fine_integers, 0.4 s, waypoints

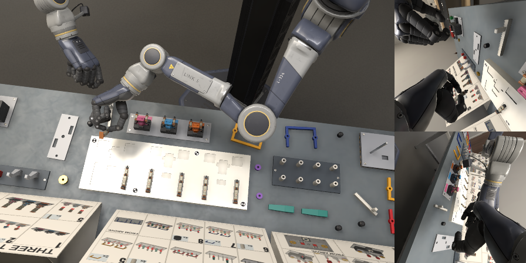R 506 -256 117, 58 9 -81, -11 99 3, 19, tips 16 23 107, 17 71 108, 6 44 74, -10 40 66, -21 39 60. L 577 -97 135, 77 44 -46, -49 87 1, 0, tips 18 -35 106, 19 -55 108, 7 -45 62, -10 -43 56, -22 -42 51. Base. Camera 705 274 1006, -30 -19 -93, -60 80 2
50558,-25633,11670,-1341,25181,787,1896,1642,2324,10675,1678,7053,10772,628,4387,7391,-960,4011,6564,-2099,3875,5981,57723,-9750,13510,-5176,20038,3246,31,1756,-3497,10649,1863,-5544,10793,668,-4512,6217,-1001,-4316,5570,-2188,-4187,5061,0,0,0

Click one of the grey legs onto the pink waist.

50578,-25652,11649,-1340,25179,786,1941,1605,2360,10710,1664,7057,10765,629,4385,7315,-969,4078,6484,-2072,3880,5988,51421,-9234,12062,-4166,15646,3894,33,1795,-4090,10370,1981,-4952,10419,669,-4515,6209,-1013,-4342,5551,-2151,-4187,5060,3,0,-2
